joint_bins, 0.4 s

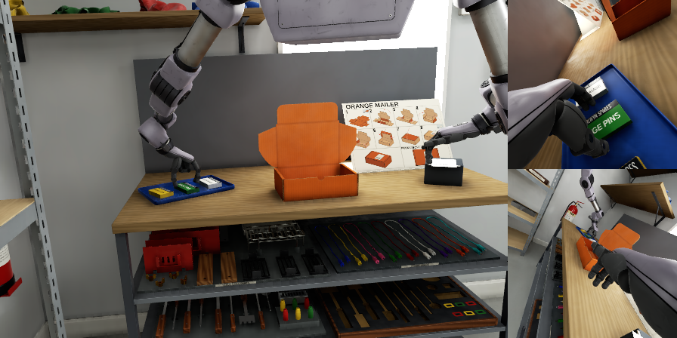R joints 6 24 94 79 -91 -78, 417 -242 927, 2 31 -95, 7 95 31, 0, tips 56 104 74, 23 78 125, 5 73 129, -13 74 121, -40 102 103. L joints 14 45 45 86 -62 -84, 399 597 835, 0 0 -100, -81 59 0, 67, tips 15 -6 124, 24 -88 125, 5 -88 125, -11 -40 66, -27 -37 59. Torso joints 591. Base. Camera -876 -109 1214, 92 32 -23, 32 -95 -4

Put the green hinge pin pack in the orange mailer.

128 128 128 128 128 128 0 128 128 128 128 128 128 128 128 128 128 128 128 128 128 128 142 123 104 124 127 112 178 128 128 128 128 128 128 128 128 128 128 128 128 128 128 128 128 128 128 128
